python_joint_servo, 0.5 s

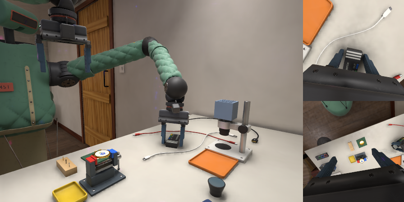R joints 108 21 -85 104 -69 96 -92, 643 94 1106, -3 2 -100, 5 100 1, 107. L joints -54 128 34 101 114 -53 -31, 789 412 837, 8 -15 -99, -88 -47 0, 58. Torso joints 539. Camera 1168 -54 1090, -72 67 -16, 68 73 1
right.servo_j([1.886, 0.367, -1.487, 1.823, -1.213, 1.667, -1.597])
right.gripper.move(0.107)
left.servo_j([-0.934, 2.233, 0.594, 1.758, 1.989, -0.931, -0.548])
left.gripper.move(0.058)
torso.move(0.539)

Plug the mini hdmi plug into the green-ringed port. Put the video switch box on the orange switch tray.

right.servo_j([1.788, 0.234, -1.521, 1.621, -1.148, 1.553, -1.378])
right.gripper.move(0.062)
left.servo_j([-0.872, 2.206, 0.595, 1.770, 2.006, -0.989, -0.552])
